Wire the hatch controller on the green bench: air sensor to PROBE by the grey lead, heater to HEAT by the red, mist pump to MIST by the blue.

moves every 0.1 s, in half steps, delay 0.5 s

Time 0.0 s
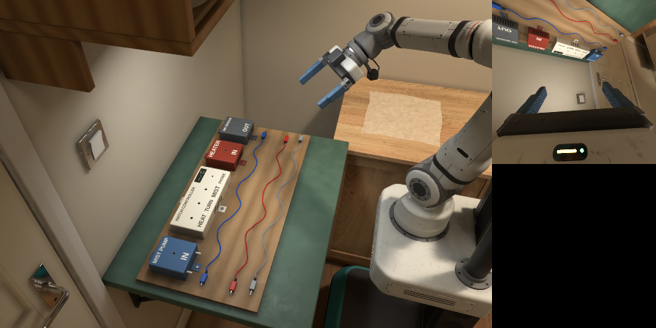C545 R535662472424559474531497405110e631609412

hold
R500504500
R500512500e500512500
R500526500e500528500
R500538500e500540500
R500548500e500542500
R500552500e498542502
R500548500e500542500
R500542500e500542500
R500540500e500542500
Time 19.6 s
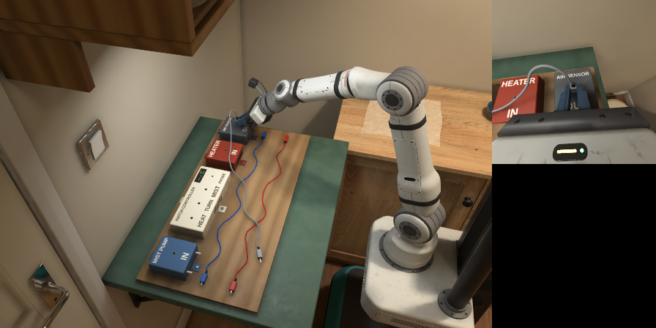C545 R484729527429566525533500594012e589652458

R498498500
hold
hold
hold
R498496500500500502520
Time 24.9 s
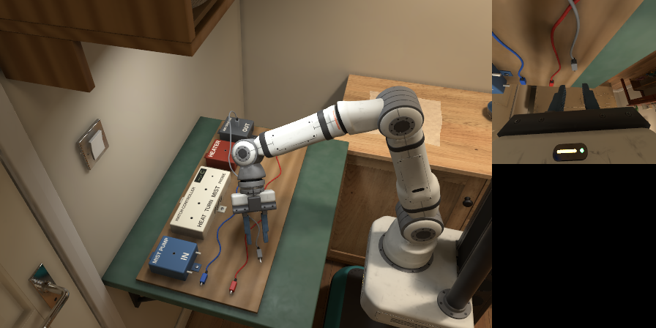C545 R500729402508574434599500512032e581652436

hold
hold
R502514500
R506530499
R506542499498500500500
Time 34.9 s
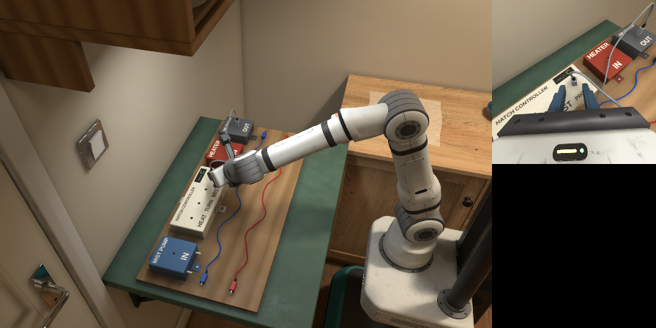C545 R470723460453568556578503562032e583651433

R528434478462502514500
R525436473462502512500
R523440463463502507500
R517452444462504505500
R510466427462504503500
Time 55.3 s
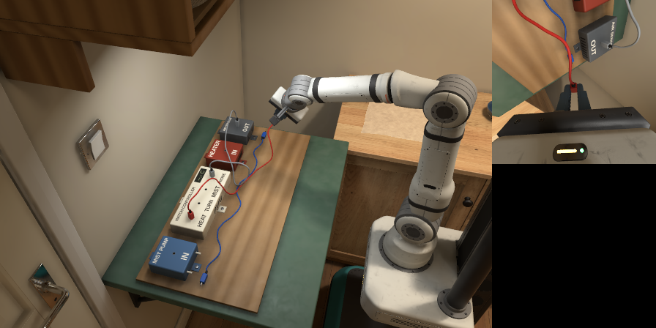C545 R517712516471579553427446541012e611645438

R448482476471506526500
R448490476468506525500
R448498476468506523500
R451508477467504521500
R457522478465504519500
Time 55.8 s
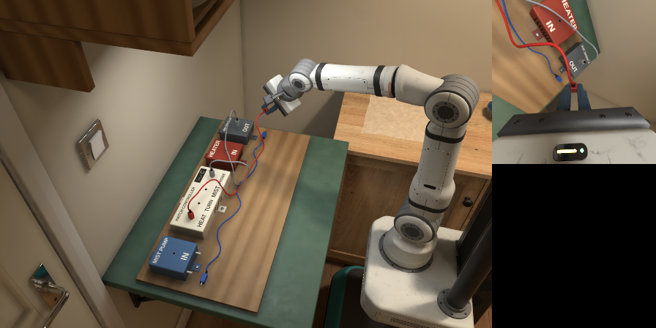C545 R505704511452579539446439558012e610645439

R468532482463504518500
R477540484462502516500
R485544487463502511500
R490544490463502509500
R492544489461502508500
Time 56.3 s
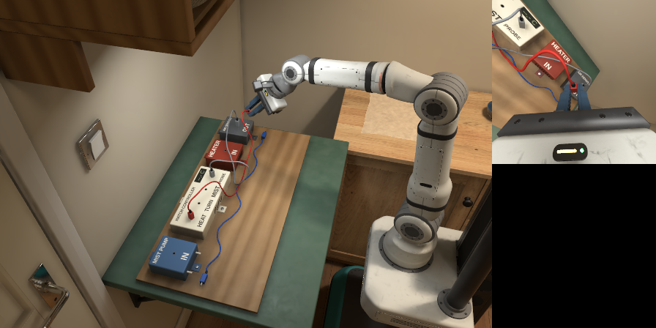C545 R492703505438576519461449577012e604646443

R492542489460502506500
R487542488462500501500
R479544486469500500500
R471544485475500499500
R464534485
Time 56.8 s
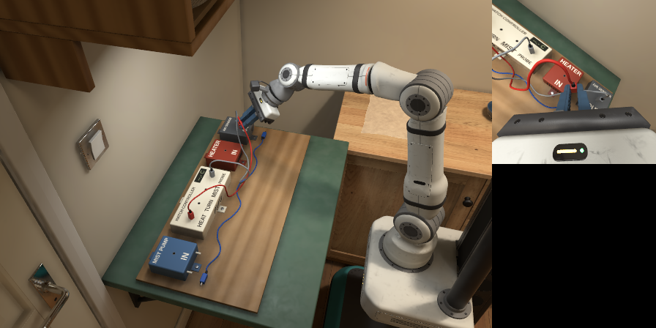C545 R487714502431572496467473591012e598648450

R460520485
R465508487
R476504492
R485502497
R489500498
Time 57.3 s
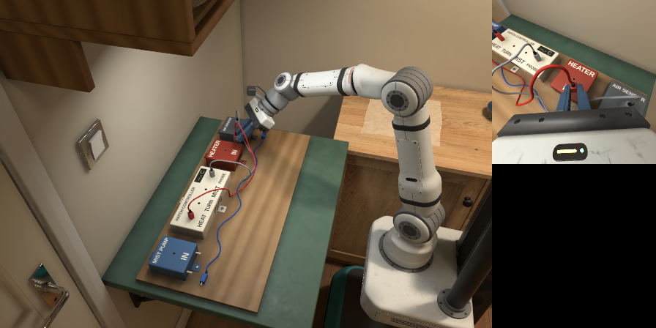C545 R483724499430568478468498595012e591651457

hold
R498500498
hold
hold
hold
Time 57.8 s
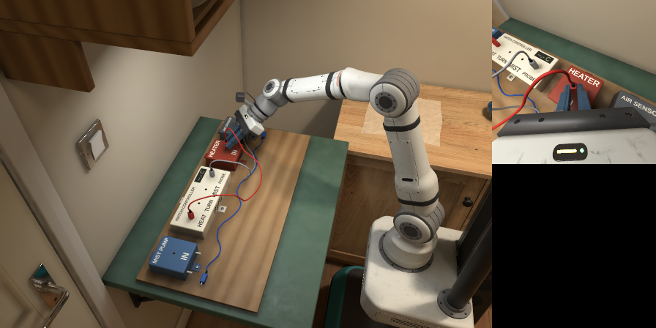C545 R475727496430567476468500595012e585653459

hold
hold
hold
R500498500
R498496502
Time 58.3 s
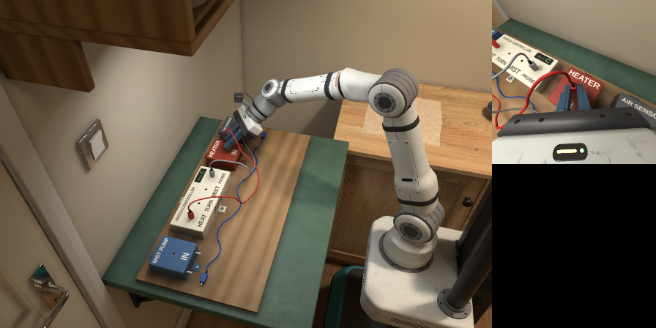C545 R474727496430567476468500595012e585654459

R498500502498500500500
R500506502
R500512500
R502512500
R500514500
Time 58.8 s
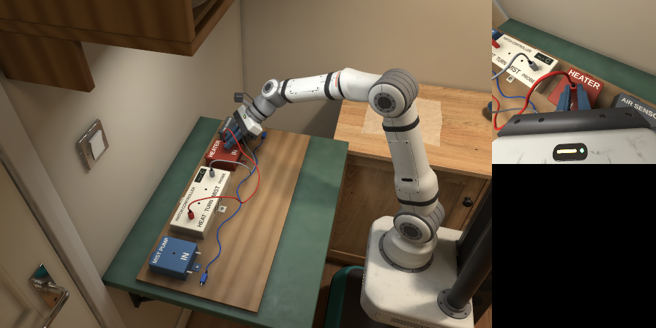C545 R474727496430567476468500595012e585654459

R500516500
R498518498
R498520498
R498522498
R498522498
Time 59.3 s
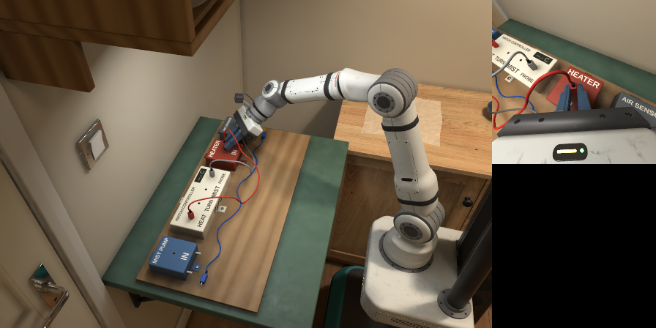C545 R474728496430567476468500595012e584654459

hold
R498508498
R498504498
R498500498
R498498498
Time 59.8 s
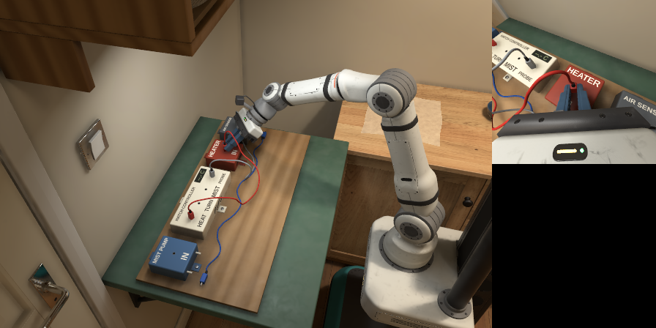C545 R474730496429566476468500595012e584654460

R498496500
hold
hold
R498496500500500502520
hold
hold
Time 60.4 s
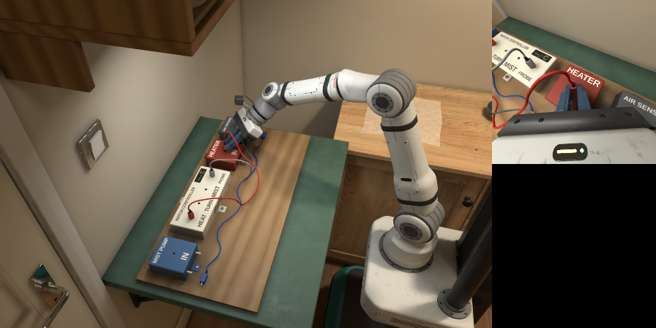C545 R474730496430567476468500595012e584654460

hold
hold
hold
hold
hold
R517486505500500500518
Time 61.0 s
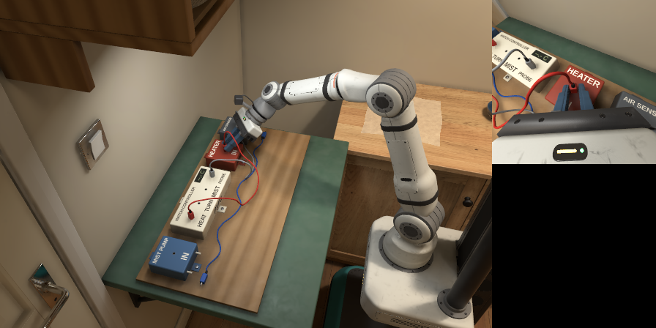C545 R474730496430567476468500595027e584654460

R533468510
R545454513506502501500
R548452515514500499500
R546452515526500499500
R540454515535500499500
R534454510538500499500
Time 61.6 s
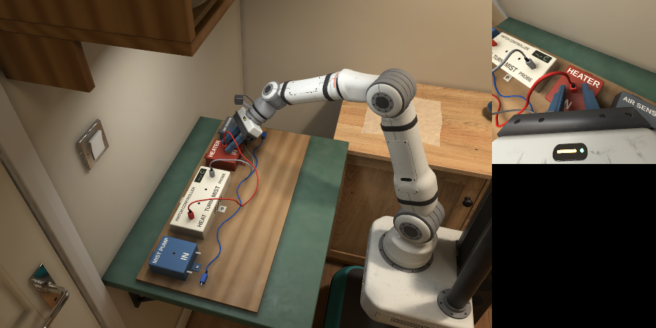C545 R476728497430567476468500595032e586653459

R533454510540498494500
R532450508539498492500
R531448504537498489500
R531446502536498487500
R527446503536498485500
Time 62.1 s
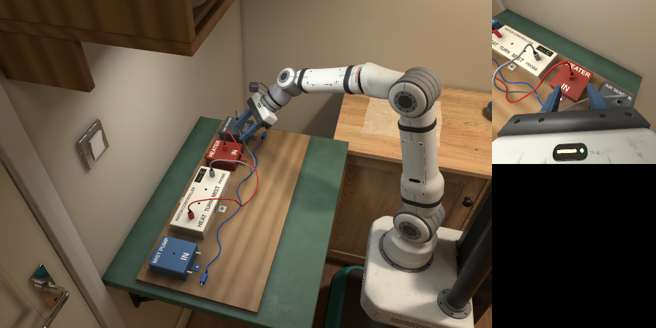C545 R486717500429570488468485594050e596649452

R529446513535496483500
R529450525535496481500
R527464544533496479500
R524480559532496477500
R522494569529496474500
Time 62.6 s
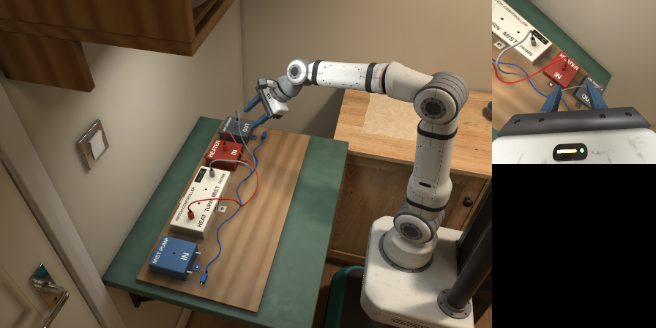C545 R495704502435575511465457583050e607646441

R518502572527494472500
R516508572527494472500
R514514573527494470500
R514518569525494471500
R513524567522494469500
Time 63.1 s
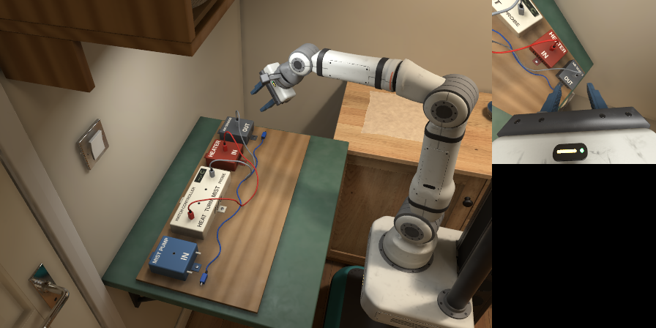C545 R502693512448578535452440563050e608646440

R513536557520494467500
R509548545518494466500
R505558526515496464500
R504562507515496464500
R502562491513494463500
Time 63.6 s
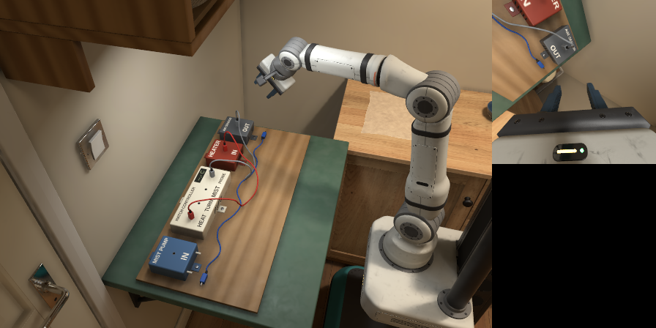C545 R506696530466579551433442546050e600647447

R501562484509494462500
R500560480505496462500
R500558478505496462500
R500552478501496465500
R500546480500498467500
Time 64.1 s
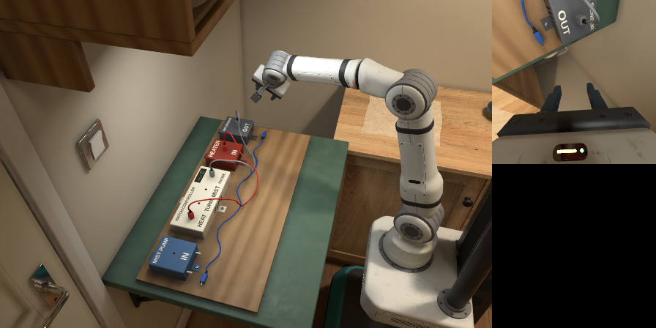C545 R508710538488578562415460535050e590650452

R501538484497500474500
R499532486498498480500
R500524490498498488500
R498520490499500496500
R498516492
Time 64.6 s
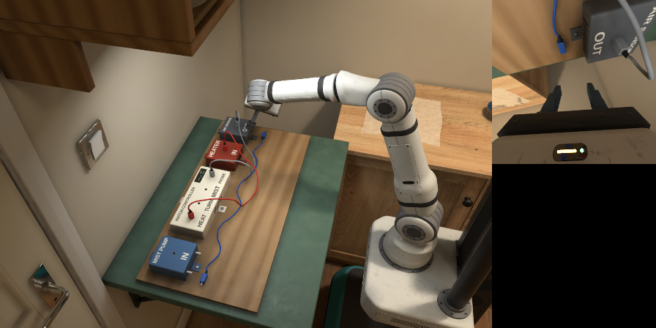C545 R507725533511575565405488530050e579655454

R499512494
hold
R500502498
hold
hold
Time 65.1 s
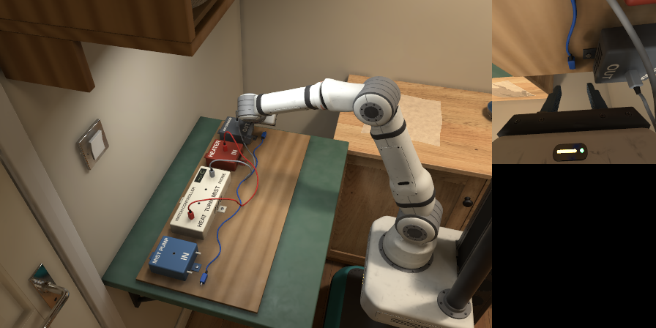C545 R507732530520574564404500529050e574657455

hold
R501512496500498500472
R500526492
R497534486498496500500
R497534482
R497526484
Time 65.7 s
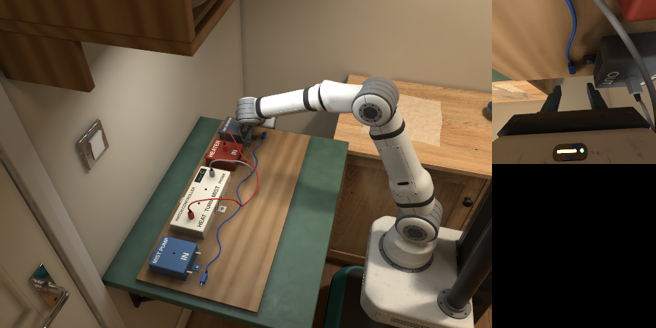C545 R507734529520574564404500529050e574657455

R498518488
R499510494
hold
hold
R500502498500500500478
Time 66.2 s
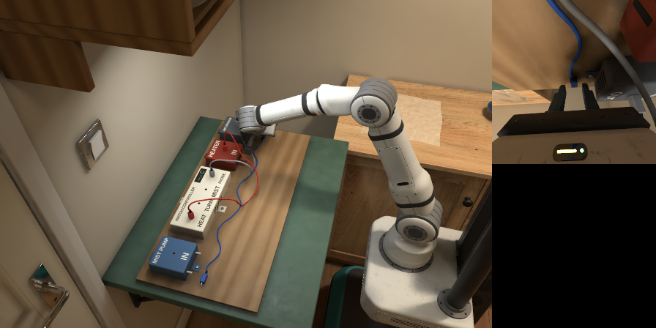C545 R507741525518575564404500527022e572658455

hold
hold
hold
hold
hold
hold
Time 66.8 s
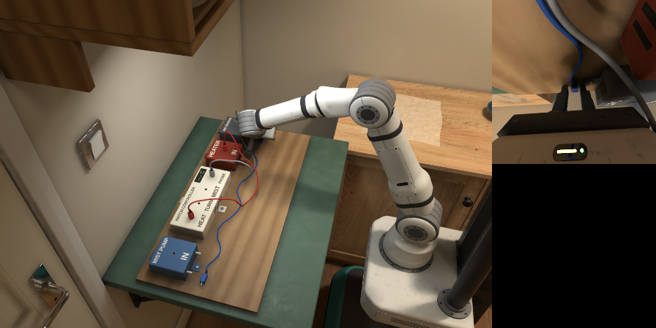C545 R506742525518575564404500527022e572658454

hold
R519488492500500502500
R537474482502500508500
R554460475502502520500
R559456470501504528500
R565452467499506535500
R568448464497508537500
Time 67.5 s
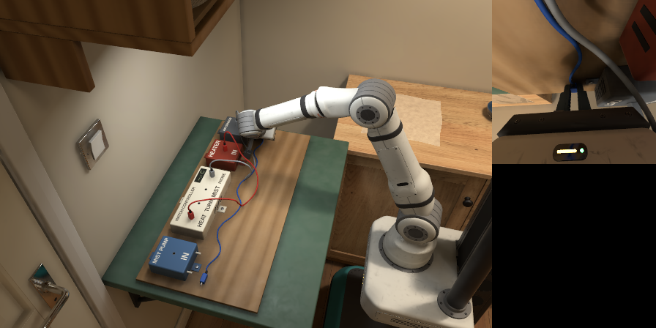C545 R507742524518575564404500527012e573657454

R568448462495508538500
R561446457493508538500
R540440445491510538500
R512438435489510537500
R468446433487508535500
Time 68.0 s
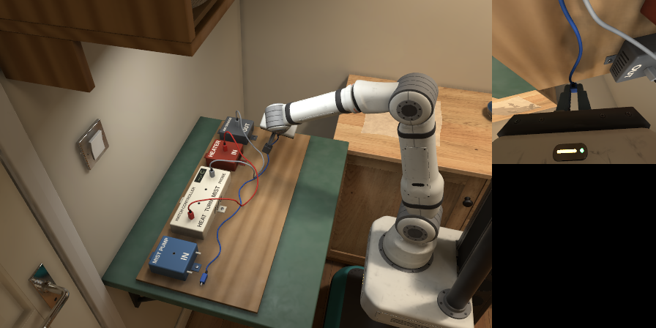C545 R521732517503577564407479530012e592649446

R436456435484508534500
R415466439482508534500
R409470441480508534500
R407470441478508535500
R405470441476508533500
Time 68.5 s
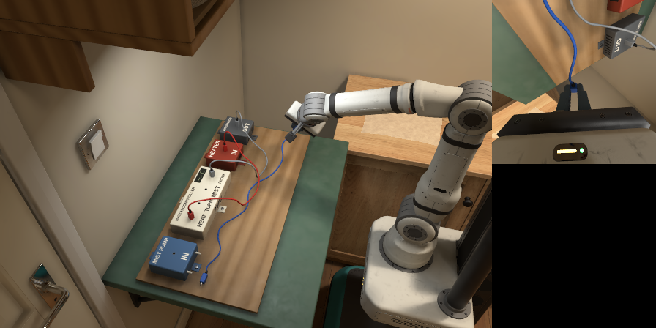C545 R531717504481578559422452540012e621645432

R407472441476508531500
R407472443473508530500
R409472441471508528500
R409472441471508526500
R411472442471508526500
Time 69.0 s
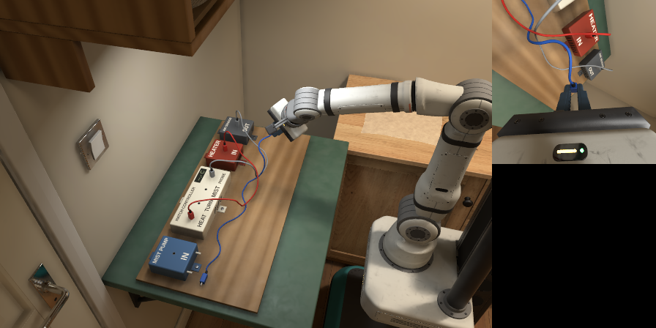C545 R510708488461579547442439555012e621645433

R411474442468506525500
R413478442466506523500
R415486443465506519500
R422510446465504517500
R431540452462504516500
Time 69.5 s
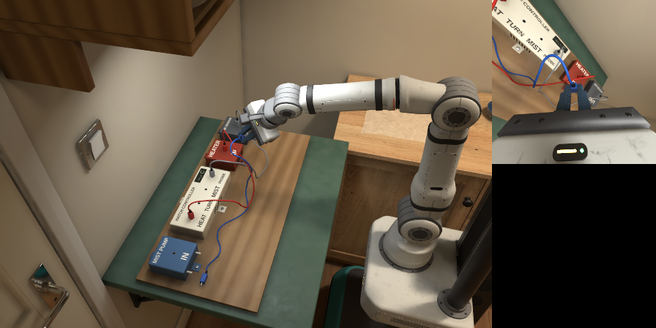C545 R488700472445577532462443573012e611645435

R454568464462502514500
R475582478462502512500
R491582487461502510500
R496578493465502507500
R499562494470502504500
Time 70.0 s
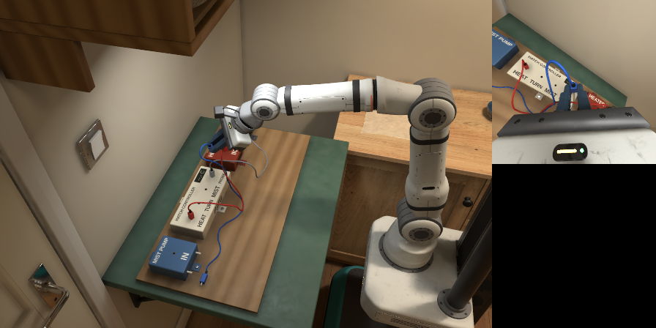C545 R465699457432573509476466591012e596647438

R501548496478502502500
R502534498486500501500
R500526500
R500518500
R500512498
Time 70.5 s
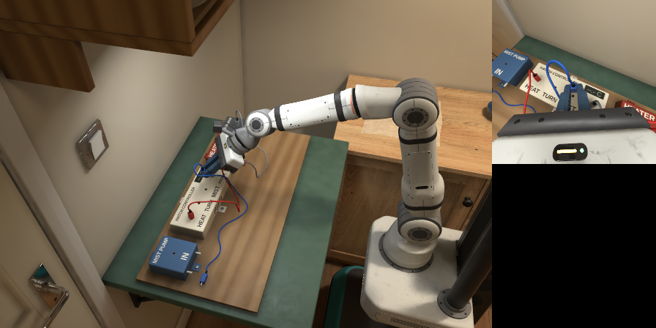C545 R462717453427568490479492598012e591649440

hold
R500502500
hold
hold
hold
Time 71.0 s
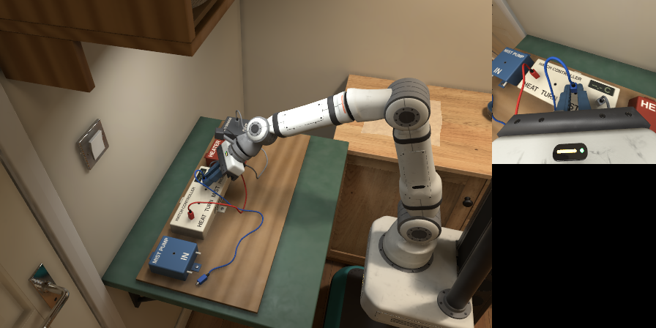C545 R462725453427567485480500598012e588650442

R500502500
R500506502
R500510502
R500510502
R500512500
R500512500
R500512500
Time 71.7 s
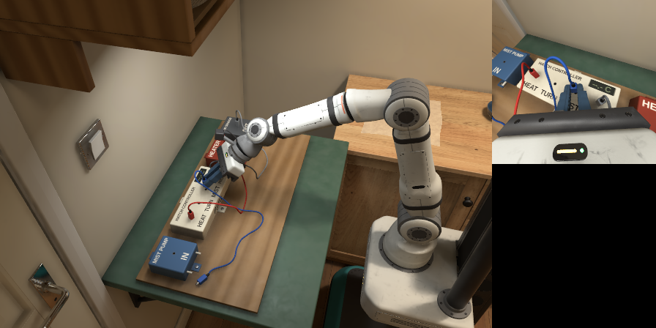C545 R462725453427567485480500598012e587650442

R500514500
R500518500
R500520500
R500524500
R498524500
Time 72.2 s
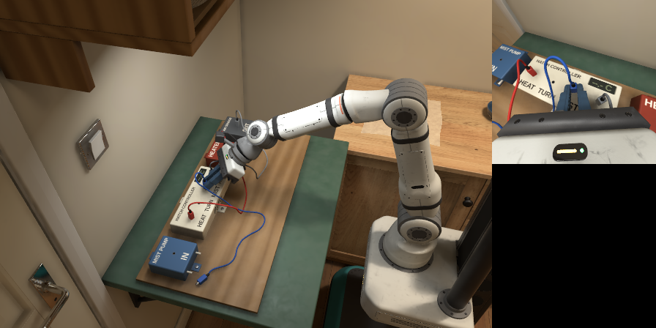C545 R462728453427567485480500598012e586650442

R498522500501500496500
R500512500
R500508500
R500504500
R498500500
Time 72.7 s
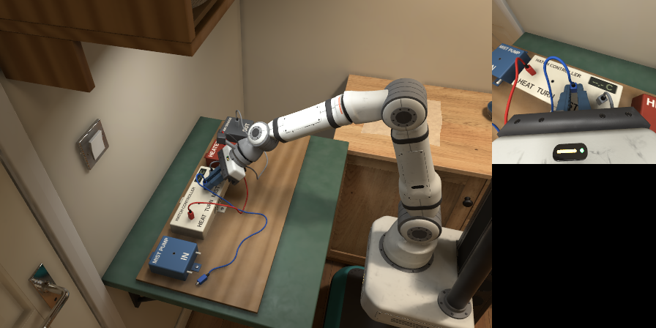C545 R462729453426566485480500598012e586650442

R498498500
hold
hold
hold
R500498500500500500520
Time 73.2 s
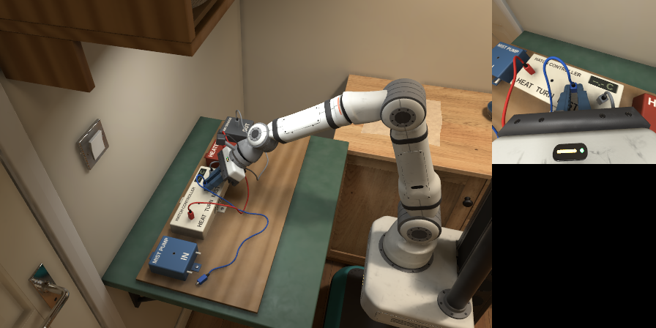C545 R462730453427566485480500598012e586650442

hold
hold
hold
hold
hold
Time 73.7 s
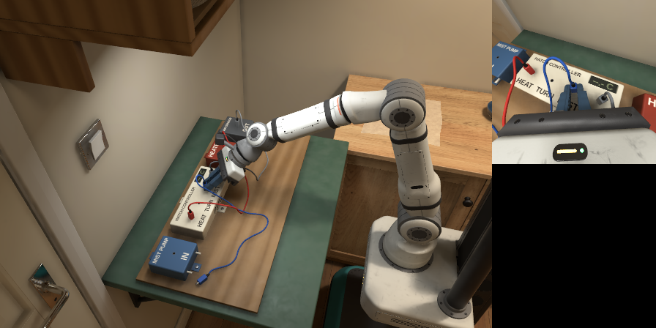C545 R462730453428567485480500598012e585650442

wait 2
R517484503500500500489
R534468508
R549452509494504499500
R553448508487510494500
R550448506480516490500
R546448505475520487500
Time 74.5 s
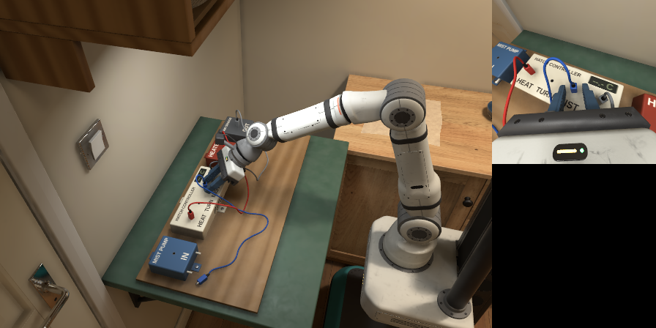C545 R462730453428567485480500598032e587650442

R542450504471522485500
R539446502470524483500
R536444499471524485500
R532444498473526485500
R529442494473526485500
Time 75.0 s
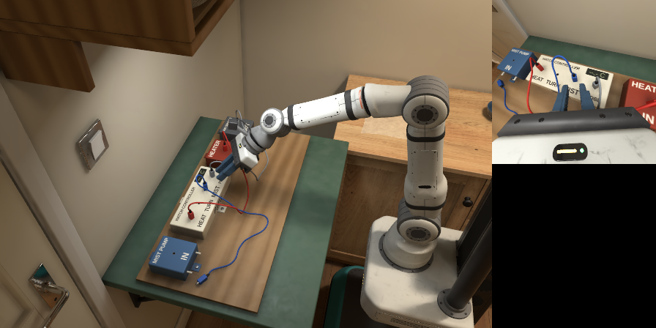C545 R473719455429568484486509599021e598647440

R526440485472526483500
R517446470472526483500
R506456456473526485500
R495472444475526485500
R488486437475526485500
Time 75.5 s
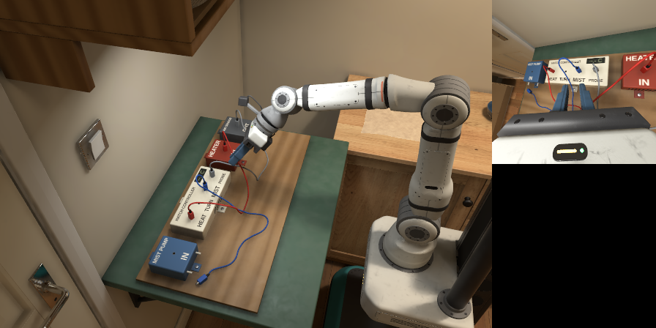C545 R484703456434573480512537592021e609645437

R479496435475528485500
R477502435473528485500
R477506435475528487500
R475508436475528487500
R475506436475528487500
